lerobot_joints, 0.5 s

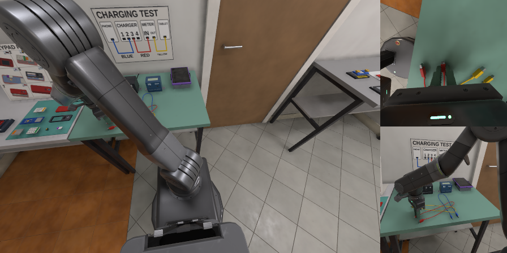R joints -56 38 84 0 58 -61, 398 380 853, 0 0 -100, 90 44 0, 11. Torso joints 362. Base. Camera -96 -7 1395, 59 -8 -80, -12 -99 0
{"j1.pos": -55.6, "j2.pos": 38.3, "j3.pos": 84.0, "j4.pos": 0.1, "j5.pos": 58.0, "j6.pos": -60.6, "grip.pos": 10, "t1.pos": 362.2, "forward.pos": 0.0, "left.pos": 0.0, "turn_left.pos": 0.0}

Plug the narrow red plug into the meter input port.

{"j1.pos": -54.7, "j2.pos": 36.2, "j3.pos": 83.0, "j4.pos": 0.1, "j5.pos": 61.1, "j6.pos": -57.6, "grip.pos": 5, "t1.pos": 362.3, "forward.pos": -0.1, "left.pos": 0.0, "turn_left.pos": 0.0}
